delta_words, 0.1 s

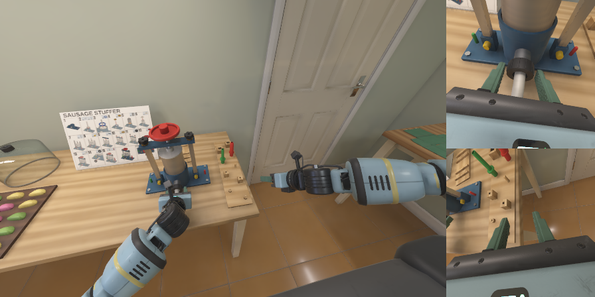R 188 491 395, -42 69 60, 91 26 33, 44. L -197 548 374, -25 50 83, 97 14 21, 56. Base. Head -12 40. Camera 1364, 0 64 77, 100 0 0

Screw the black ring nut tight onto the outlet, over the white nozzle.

R right 0 L left 1 tipaway 4 cw 1 tipright 19 B500500500 E500500
